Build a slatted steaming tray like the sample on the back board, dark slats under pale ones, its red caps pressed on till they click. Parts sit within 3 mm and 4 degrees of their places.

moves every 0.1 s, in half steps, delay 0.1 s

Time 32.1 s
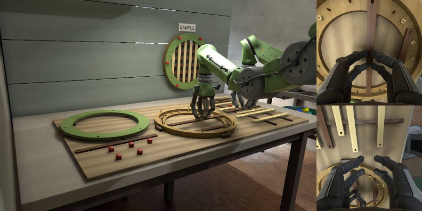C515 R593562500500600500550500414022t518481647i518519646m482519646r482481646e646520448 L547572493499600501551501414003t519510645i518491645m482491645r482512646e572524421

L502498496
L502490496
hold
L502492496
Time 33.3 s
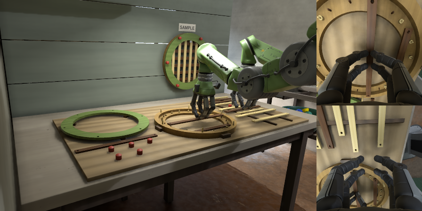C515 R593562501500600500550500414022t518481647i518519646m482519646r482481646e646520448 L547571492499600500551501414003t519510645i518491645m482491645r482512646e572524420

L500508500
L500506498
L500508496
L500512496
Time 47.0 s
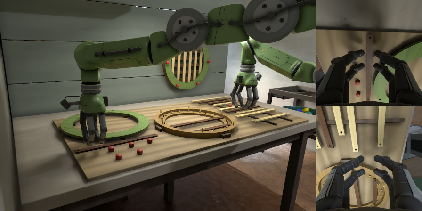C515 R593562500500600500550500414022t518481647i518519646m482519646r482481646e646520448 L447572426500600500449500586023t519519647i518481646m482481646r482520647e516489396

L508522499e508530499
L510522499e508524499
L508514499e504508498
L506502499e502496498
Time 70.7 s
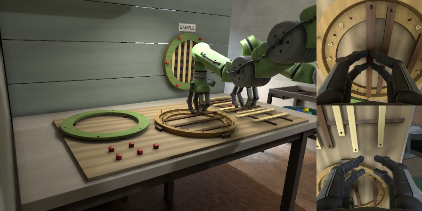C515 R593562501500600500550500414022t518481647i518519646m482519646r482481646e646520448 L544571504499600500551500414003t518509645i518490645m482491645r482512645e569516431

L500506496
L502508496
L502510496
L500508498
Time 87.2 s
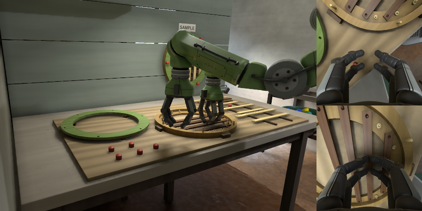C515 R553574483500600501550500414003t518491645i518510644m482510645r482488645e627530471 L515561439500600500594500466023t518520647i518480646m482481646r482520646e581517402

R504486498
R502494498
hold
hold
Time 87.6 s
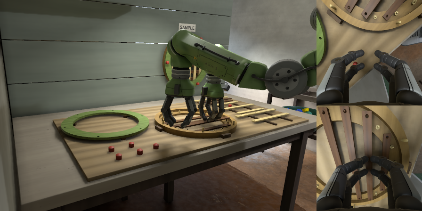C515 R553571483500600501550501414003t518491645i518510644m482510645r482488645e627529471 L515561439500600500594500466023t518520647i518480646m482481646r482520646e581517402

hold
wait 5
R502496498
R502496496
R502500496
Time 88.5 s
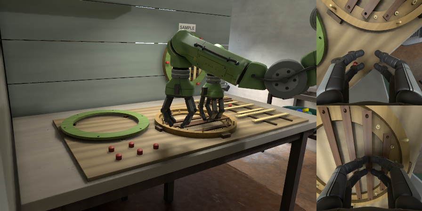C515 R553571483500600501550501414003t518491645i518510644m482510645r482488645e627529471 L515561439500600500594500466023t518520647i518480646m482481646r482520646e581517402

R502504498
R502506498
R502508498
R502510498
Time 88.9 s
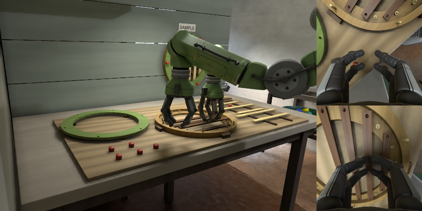C515 R553572483500600501550501414003t518491645i518510644m482510645r482488645e627529471 L515561439500600500594500466023t518520647i518480646m482481646r482520646e581517402

R502510498
hold
hold
hold
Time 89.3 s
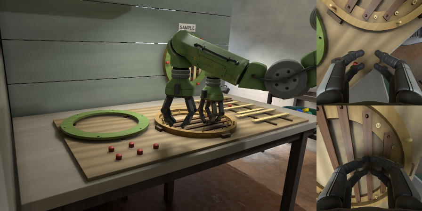C515 R553574483500600501550501414003t518491645i518510644m482510645r482488645e627530471 L515561439500600500594500466023t518520647i518480646m482481646r482520646e581517402

hold
hold
R502498500
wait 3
Rt500510495i500484492m500483492r500518491
Rt500502498i500493497m500493497r500508496
Rt500493501i500505501m500505501r500497500
Rt500490502i500509502m500509502r500492501
Rt500490503i500511503m500510503r500491502
Rt500495501i500507502m500506502r500494502
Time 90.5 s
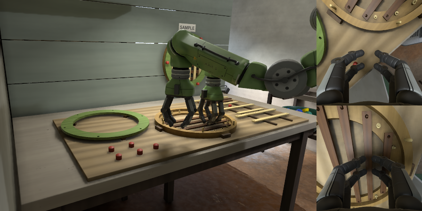C515 R553574483500600501550501414016t518484646i518515646m482515646r482484646e627530471 L515561439500600500594500466023t518520647i518480646m482481646r482520646e581517402

Ri500502500m500502500
hold
R502490498
R502476498
R504462504
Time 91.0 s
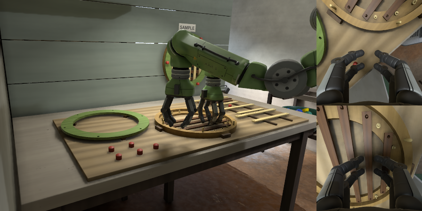C515 R553574483500600501550501414022t518481647i518519646m482519646r482480647e627530471 L515561439500600500594500466023t518520647i518480646m482481646r482520646e581517402

R507456511
R518464532
R529480561
R540494586
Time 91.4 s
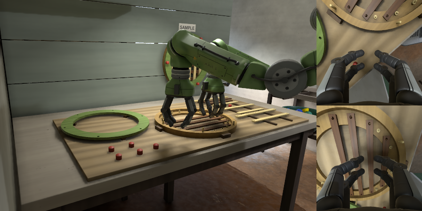C515 R555566486500600501550501414022t518481647i518519646m482519646r482480647e628526471 L515561439500600500594500466023t518520647i518480646m482481646r482520646e581517402

R546498599
R548500603
R546498603
R546500601
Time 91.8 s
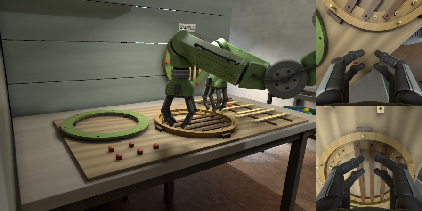C515 R563565507500600500550500414022t518481647i518519646m482519646r482480647e631524476 L515561439500600500594500466023t518520647i518480646m482481646r482520646e581517402

R546498601
R546498603
R548498603
R548498603
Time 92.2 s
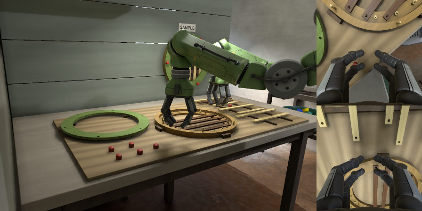C515 R573565529500600500550500414022t518481647i518519646m482519646r482480647e631523483 L515561439500600500594500466023t518520647i518480646m482481646r482520646e581517402

R548498603
R546498603
R546498603
R546496601
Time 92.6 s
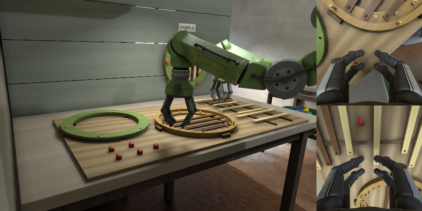C515 R582566552500600500550500414022t518481647i518519646m482519646r482480647e630520493 L515561439500600500594500466023t518520647i518480646m482481646r482520646e581517402

R546496603502500500500
R546498601
R544498598
R536500580
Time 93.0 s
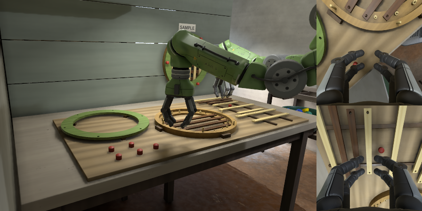C515 R592566574500600499550499414022t518481647i518519646m482519646r482480647e629516508 L515561439500600500594500466023t518520647i518480646m482481646r482520646e581517402

R524508552
R513518525502500500500
R505522507
R502516500
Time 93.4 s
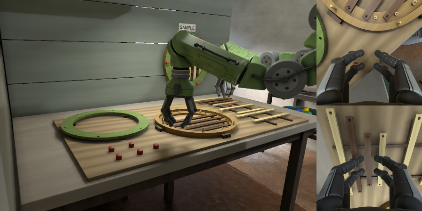C515 R597568587500600499550499414022t518481647i518519646m482519646r482480647e629514517 L515561439500600500594500466023t518520647i518480646m482481646r482520646e581517402

R500506498
hold
hold
hold
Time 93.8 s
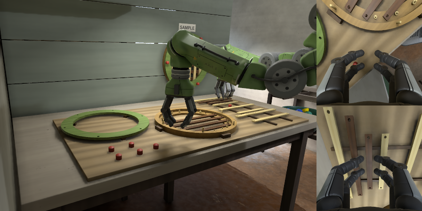C515 R597570587500600500550500414022t518481647i518519646m482519646r482480647e629515517 L515561439500600500594500466023t518520647i518480646m482481646r482520646e581517402

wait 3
R502512496
R502524496
R502524498
R500516498
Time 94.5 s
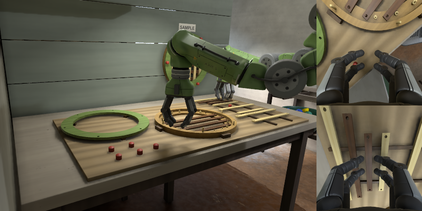C515 R597573587500600500550500414022t518481647i518519646m482519646r482480647e629517517 L515561439500600500594500466023t518520647i518480646m482481646r482520646e581517402

R502510498
R502504498
hold
hold
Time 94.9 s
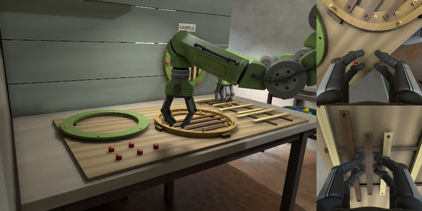C515 R597576587500600500550500414022t518481647i518519646m482519646r482480647e629518516 L515561439500600500594500466023t518520647i518480646m482481646r482520646e581517402

hold
Rt500505500i500496500m500496500r500506499
hold
Rt500505500m500496500r500506499
Ri500499500m500495500r500505500
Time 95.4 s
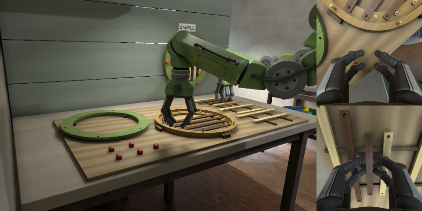C515 R597576587500600500550500414016t518485647i518517646m482517647r482484647e629518516 L515561439500600500594500466023t518520647i518480646m482481646r482520646e581517402

Rt500506497i500492497m500492497r500508497
Rt500512495i500483493m500483493r500517493
Rt500517492i500475489m500475488r500524488
Rm500476488
R502490498i500478490
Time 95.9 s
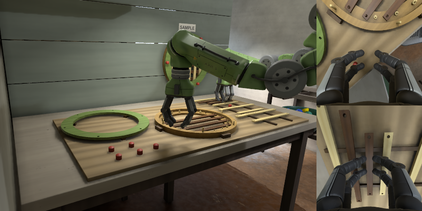C515 R597576587500600500550500414012t518487646i518515646m482515646r482486646e629518516 L515561439500600500594500466023t518520647i518480646m482481646r482520646e581517402

R502478498t500513494i500480491m500479490r500520490
R497460494r500519490e498476500 Le498498504
R491442489
R476446471
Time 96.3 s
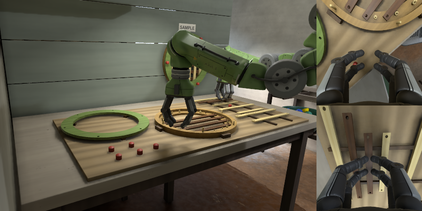C515 R596570587500600500550500414003t518492644i518511645m482511645r482489645e629514516 L515561439500600500594500466023t518520647i518480646m482481646r482520646e581517402

R454462449
R436480433
R425492426
R422498423
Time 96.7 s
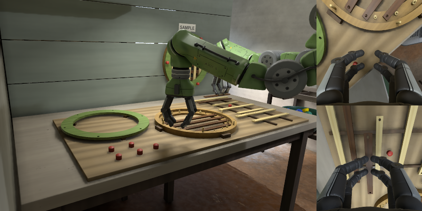C515 R588563578500600501550500414003t518492644i518511645m482511645r482489645e626514511 L515561439500600500594500466023t518520647i518480646m482481646r482520646e581517402

R422498423
R424498422
R424498420
R424498420498498502500
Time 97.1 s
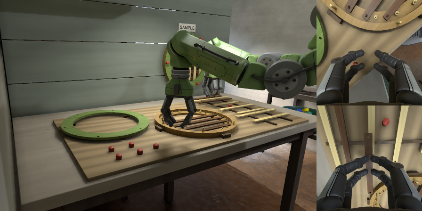C515 R571563562501600501550500414003t518492644i518511645m482511645r482489645e620516503 L515561439500600500594500466023t518520647i518480646m482481646r482520646e581517402

R422496423
R422498423
R422498423500500500500
R422498421
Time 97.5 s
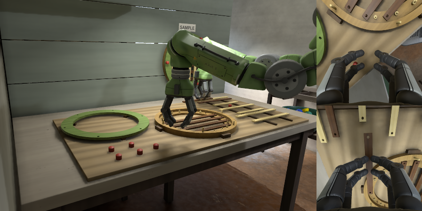C515 R554563545500600500551500414003t518492644i518511645m482511645r482489645e614517497 L515561439500600500594500466023t518520647i518480646m482481646r482520646e581517402

R422496423
R427498426
R435498431
R451506447
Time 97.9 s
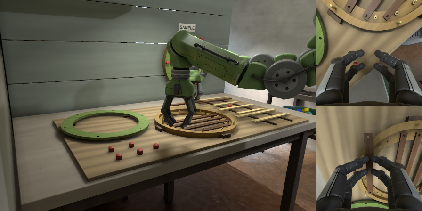C515 R538563529501600501551500414003t518492644i518511645m482511645r482489645e604516492 L515561439500600500594500466023t518520647i518480646m482481646r482520646e581517402

R472518469
R490526487
R500528496
R502520500500498502500
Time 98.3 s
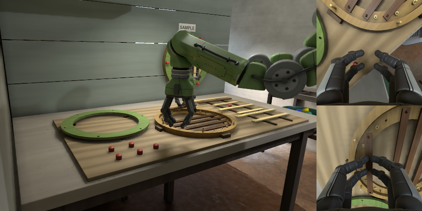C515 R530567521501600500551500414003t518492644i518511645m482511645r482489645e600517490 L515561439500600500594500466023t518520647i518480646m482481646r482520646e581517402

hold
R504500498
hold
hold
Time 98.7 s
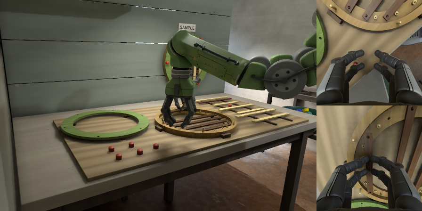C515 R530570521500600500552500415003t518492644i518511645m482511645r482489645e601518489 L515561439500600500594500466023t518520647i518480646m482481646r482520646e581517402

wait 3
R502502498500502500500
R502504498500504498500
R502504498
R502504498
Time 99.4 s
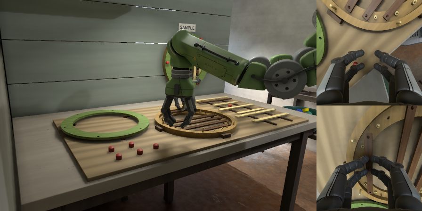C515 R530571521501600500551500414003t518492644i518511645m482511645r482489645e600519490 L515561439500600500594500466023t518520647i518480646m482481646r482520646e581517402

R504508498
R504508498
R502508498
R502508498
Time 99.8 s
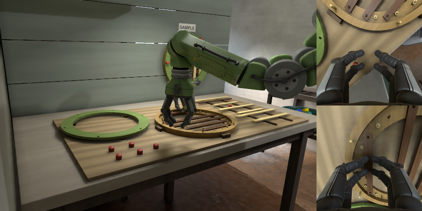C515 R531573521501600500550500414003t518492644i518511645m482511645r482489645e600519489 L515561439500600500594500466023t518520647i518480646m482481646r482520646e581517402

hold
hold
hold
hold
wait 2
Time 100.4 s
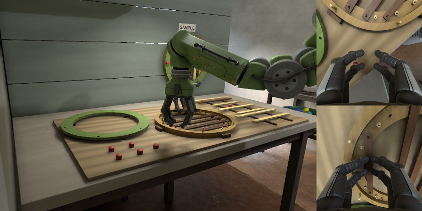C515 R531574521501600500550500414003t518492644i518511645m482511645r482489645e600520489 L515561439500600500594500466023t518520647i518480646m482481646r482520646e581517402

hold
Rt500508496i500484492m500483492r500517491
Rt500501499i500494497m500493497r500508496
Rt500492502i500504501m500504501r500496501
Rt500490502i500509502m500508502r500492501
Rt500490502i500510502m500510502r500491501
Rt500495501i500506501m500506501r500494501
hold
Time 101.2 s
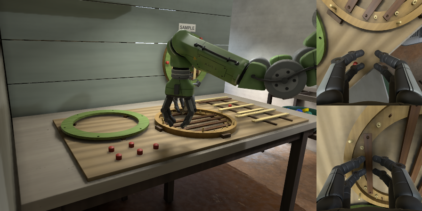C515 R531574521501600500550500414019t518482646i518517646m482517646r482483646e600520489 L515561439500600500594500466023t518520647i518480646m482481646r482520646e581517402

hold
R502490500
R502476500
R504462502
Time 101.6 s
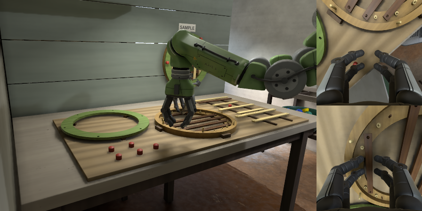C515 R531573521501600500550500414023t518480647i518519646m482519647r482481646e600520489 L515561439500600500594500466023t518520647i518480646m482481646r482520646e581517402

R509456505
R525462523
R544480547
R560494567
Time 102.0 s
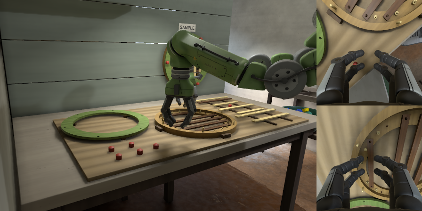C515 R534565525501600500550500414023t518480647i518519646m482519647r482481647e601517491 L515561439500600500594500466023t518520647i518480646m482481646r482520646e581517402

R570498578
R574498582
R574498582e530494531
R574498582e528490533 Le498496500
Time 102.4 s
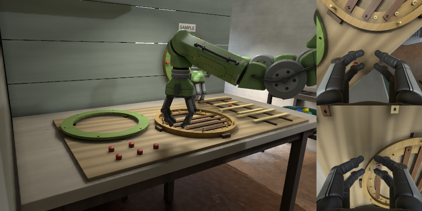C515 R548565542500600500550500414023t518480647i518519646m482519647r482481647e608517497 L515561439500600500594500466023t518520647i518480646m482481646r482520646e581517402

R574498582e526492535
R572498582e525494537
R572496584e523492540
R574498584e523490542
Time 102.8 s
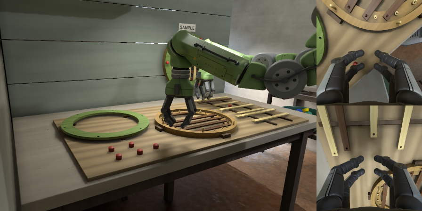C515 R563565561501600500550499414023t518480647i518519646m482519647r482481647e615515504 L515561439500600500594500466023t518520647i518480646m482481646r482520646e581517402

R574496584502500502500e521488544
R574498582e522486546
R572498582e520480550
R570498580
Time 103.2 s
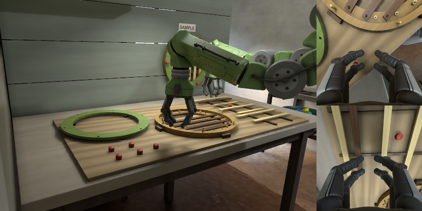C515 R578566579500600500550500414023t518480647i518519646m482519647r482481647e620513513 L515561439500600500594500466023t518520647i518480646m482481646r482520646e581517402

R569496576
R555502560
R537512538
R518520518
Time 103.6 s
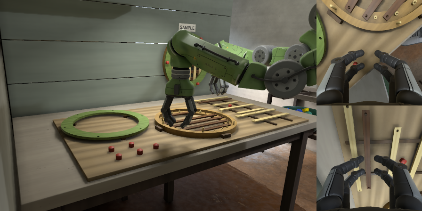C515 R591566594500600500550500414023t518480647i518519646m482519647r482481647e624508524 L515561439500600500594500466023t518520647i518480646m482481646r482520646e581517402

R507522505
R504516498
R502506496
hold
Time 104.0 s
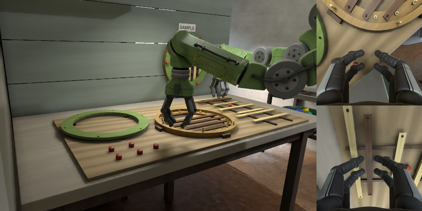C515 R592571596500600500550500414023t518480647i518519646m482519647r482481647e625510525 L515561439500600500594500466023t518520647i518480646m482481646r482520646e581517402

R502498498
hold
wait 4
R502510496
R502522496
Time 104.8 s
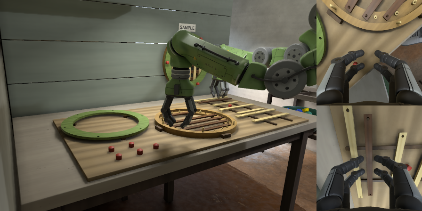C515 R592571596500600500550500414023t518480647i518519646m482519647r482481647e625510525 L515561439500600500594500466023t518520647i518480646m482481646r482520646e581517402

R502524496
R502516496
R502508498500500500500
R502504498
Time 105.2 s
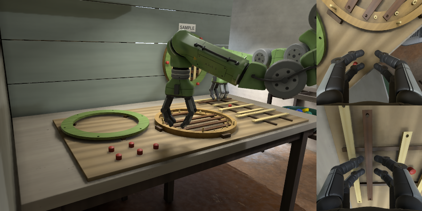C515 R592575596500600500550500414023t518480647i518519646m482519647r482481647e625512525 L515561439500600500594500466023t518520647i518480646m482481646r482520646e581517402

hold
R502498498
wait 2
Rt500505500i500496500m500495500r500505500
hold
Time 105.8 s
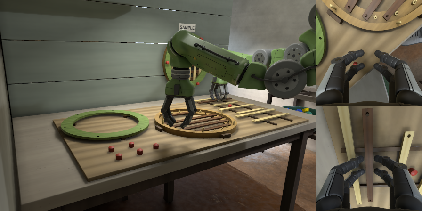C515 R592576596500600500550500414023t518481647i518519646m482519647r482481647e624512525 L515561439500600500594500466023t518520647i518480646m482481646r482520646e581517402

Rt500505500i500496500m500495500r500505500
Rt500505500i500496500m500498500r500505500
Rt500504498i500495498m500494498r500506498
Rt500510495i500485493m500484493r500515493
Rt500515492i500476488m500475488r500523488
